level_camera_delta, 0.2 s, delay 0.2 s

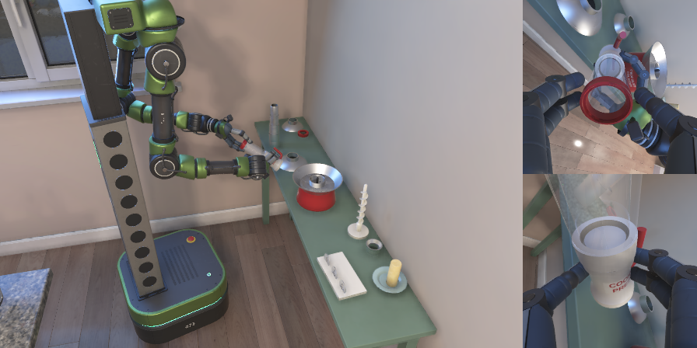R 27 996 1486, 43 23 88, 54 -84 -4, 39, tips 0 -29 145, 12 28 146, -12 27 146. L -80 923 1510, 82 56 -13, 43 -74 -52, 53, tips 0 35 146, 12 -35 147, -12 -35 147. Base. Camera 1806, -1 58 81, 100 1 0

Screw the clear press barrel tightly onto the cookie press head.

R500499500500500500485t500532488i500473491m500476492 L500499501482488503499t500500500i500501500m500500500
